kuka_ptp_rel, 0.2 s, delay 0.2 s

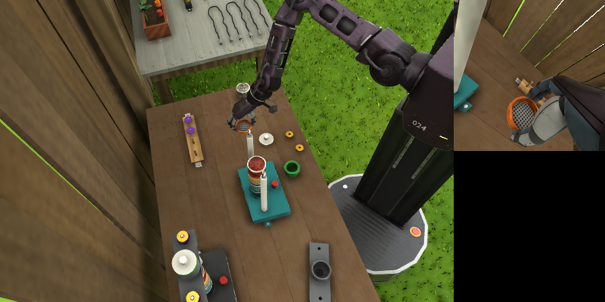R joints 15 111 -67 115 17 -27 109, 299 -508 161, -1 0 -100, 82 -57 -1, 52, tips 13 8 104, 20 72 106, 5 72 105, -8 35 48, -18 35 43. Torso joints 696. Base. Camera 802 9 1099, -34 -43 -83, -67 73 -10

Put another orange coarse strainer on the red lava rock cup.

PTP_REL {A1 -9.19, A2 -0.65, A3 16.25, A4 -3.06, A5 13.35, A6 -2.66, A7 -11.35}
GRIP(36.8)
